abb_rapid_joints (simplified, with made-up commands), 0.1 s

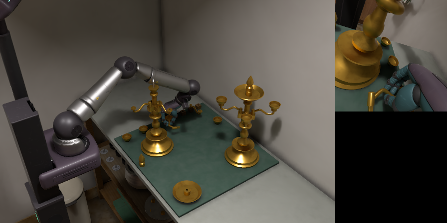R joints -17 71 -35 57 51 97 -161, 574 73 71, -1 0 -100, -80 60 1, 5, tips 15 36 124, 24 56 125, 6 56 125, -10 43 56, -22 42 51. Torso joints 773. Base. Camera -218 -1239 1258, 42 69 -59, 85 -53 -3
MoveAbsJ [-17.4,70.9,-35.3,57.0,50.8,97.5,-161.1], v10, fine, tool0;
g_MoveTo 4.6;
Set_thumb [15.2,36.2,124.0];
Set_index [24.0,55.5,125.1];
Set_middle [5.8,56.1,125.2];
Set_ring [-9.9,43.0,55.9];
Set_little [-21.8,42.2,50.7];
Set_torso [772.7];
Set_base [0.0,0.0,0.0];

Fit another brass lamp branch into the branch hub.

MoveAbsJ [-15.4,66.6,-31.4,54.3,47.5,104.7,-148.5], v300, fine, tool0;
g_MoveTo 0.0;
Set_thumb [16.7,46.3,120.7];
Set_index [22.9,50.8,123.3];
Set_middle [5.7,51.4,122.5];
Set_ring [-10.0,43.2,55.8];
Set_little [-21.5,42.2,50.6];
Set_base [0.0,0.2,0.0];
